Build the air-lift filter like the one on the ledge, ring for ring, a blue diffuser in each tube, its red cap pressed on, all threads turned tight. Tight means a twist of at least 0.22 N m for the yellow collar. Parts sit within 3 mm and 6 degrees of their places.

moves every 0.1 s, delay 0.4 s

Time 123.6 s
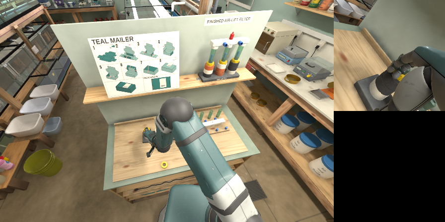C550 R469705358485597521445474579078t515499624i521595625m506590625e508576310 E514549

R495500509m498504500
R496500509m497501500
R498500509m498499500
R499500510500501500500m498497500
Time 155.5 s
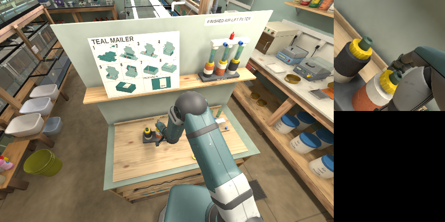C550 R488705373489597523459474588080t515499624i521594625m504594625e519576316 E514549

R509500501i498496501
R509499500500502500500i498495501
R510500499500502500500i498494501
R510500498i498493501
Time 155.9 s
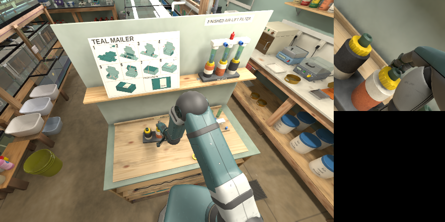C550 R490705373490597524460474588082t515499624i523598625m504594625e520576316 E514549

R510500496500502500500i499492501
R509500494i499492501
R508500493i500491501
R507500491500501500500i501492501
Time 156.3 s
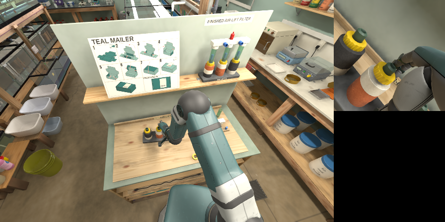C550 R493705373490597524462474589082t515499624i521598625m505594625e522576317 E514549

R505501490
R504501490
R503500489i502496501
R501500489i503497501
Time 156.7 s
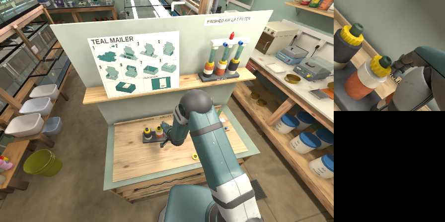C550 R497705371490596525464474589080t515499624i519593625m505594625e523575317 E514549

R499500489i503499501
R498500490500499500500i502501500
R496500491i502502500
R495500491500498500500i502503500
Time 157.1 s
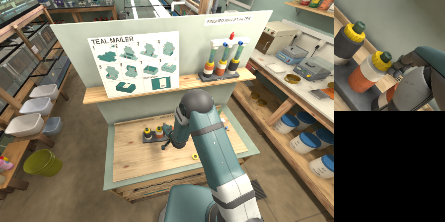C550 R498705368490597524464474590078t515499624i520589626m505594625e523575317 E514549

R493500492500498500500i502503500
R492500494500498500500i502504499
R493500495500498500500i500503499
R493500496500498500500i500504499
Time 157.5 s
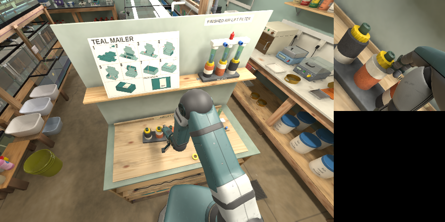C550 R498705364490597524463474589078t515499624i521591626m505594625e522574316 E514549

R492500497500498500500
R492500497500498500500i500504499
R492500497500498500500i499503499m500501500
R491500497499498500500m500503500
